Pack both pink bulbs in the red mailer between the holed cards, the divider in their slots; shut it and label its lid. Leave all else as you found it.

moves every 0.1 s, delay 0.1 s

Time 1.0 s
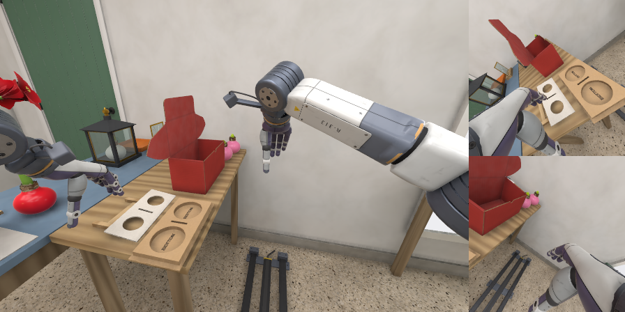C522 R524550368500600500524500597096t515488623i521606624m504606625r487607622l472604602e578531294 L420566339500600500476500403096t515512623i521394624m504394625r487393622l472396602e364565270 E513522

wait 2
R498500500500500502500
R496501499499500504500
R493502498499501507500e503500499
R491503498498502510500e504499498
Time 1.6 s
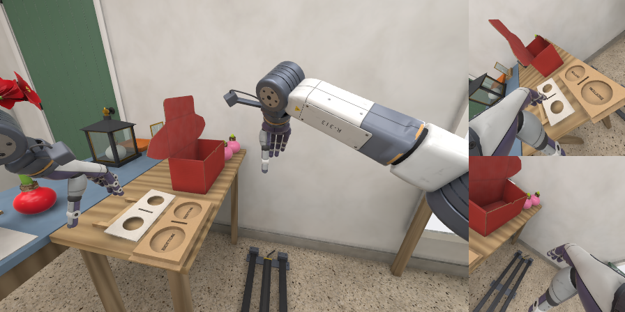C522 R522550368496600499524502597096t515488623i521606624m504606625r487607622l472604602e578532294 L420566339500600500476500403096t515512623i521394624m504394625r487393622l472396602e364565270 E513522

R488503497498502513500e506500498
R485503496497503516500e507502499
R482502495496504519500e508502498
R480500494494504522500e508502498
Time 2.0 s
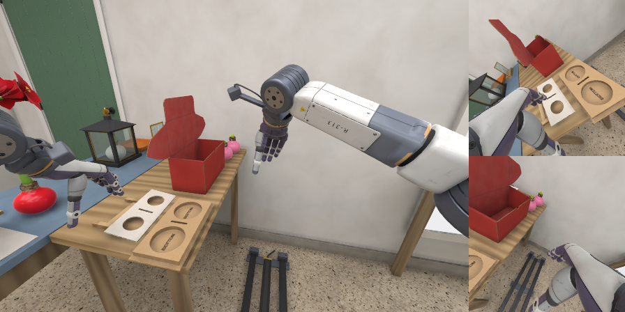C522 R516551367476597497526510596096t515488623i521606624m504606625r487607622l472604602e580532294 L420566339500600500476500403096t515512623i521394624m504394625r487393622l472396602e364565270 E513522

R478498492492505525500e510502497
R477495490491507527500e511503497
R477492489488509530500e513504496
R477487489486510532500e513504496
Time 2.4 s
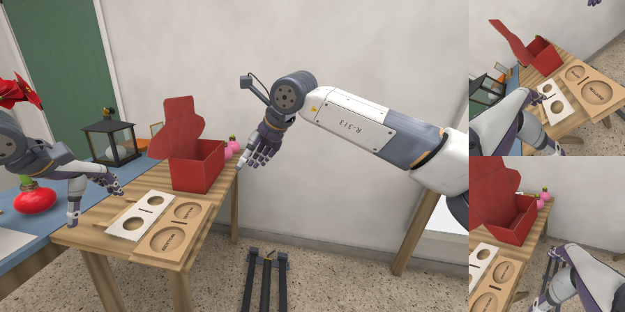C522 R505549363443581490527530591096t515488623i521606624m504606625r487607622l472604602e584532293 L420566339500600500476500403096t515512623i521394624m504394625r487393622l472396602e364565270 E513522

R478482488483511534500e513503496
R479477488480513536500e514504495
R483472490475514538500e515504494
R487468492472515539500e515504494
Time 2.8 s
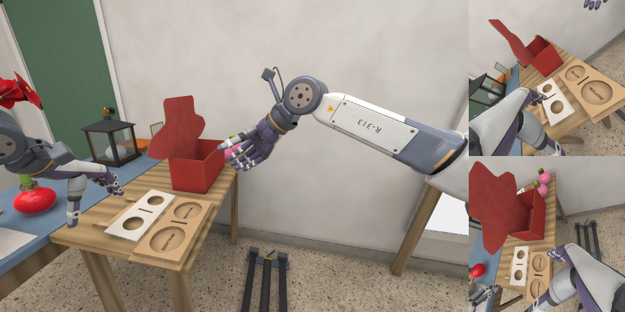C522 R495540358409541488518564575096t515488623i521606624m504606625r487607622l472604602e589534291 L420566339500600500476500403096t515512623i521394624m504394625r487393622l472396602e364565270 E513522

R494464495468515540500e516506494
R500462498465515541500e517506493
R507460503461516542500e517507493
R514462507457515542500e517506492
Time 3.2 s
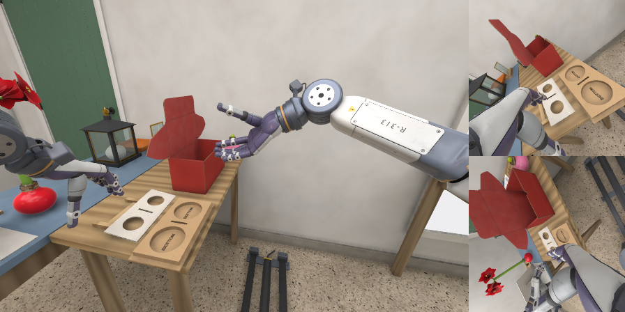C522 R492523357402481505484592536096t515488623i521606624m504606625r487607622l472604602e596536288 L420566339500600500476500403096t515512623i521394624m504394625r487393622l472396602e364565270 E513522

R521465512454514542500e517506491
R528470517452513543500e517507491
R534476520450512543500e517507490
R539484523448510544500e517508490
